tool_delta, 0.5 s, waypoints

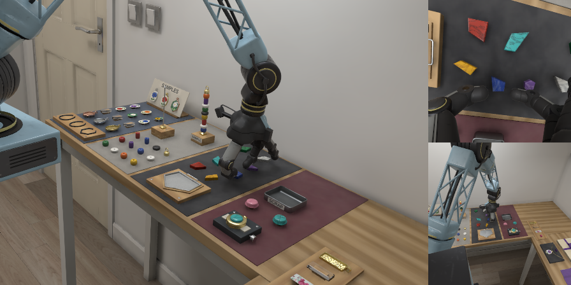R 114 520 1038, -6 99 12, 62 -6 78, 37, tips 0 -32 158, 30 124 157, 0 29 159, -30 124 157. Base. Camera 539, 4 39 92, 100 -9 0

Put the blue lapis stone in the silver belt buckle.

R499500506500500500501t500499499i500500500m500500500r500500500
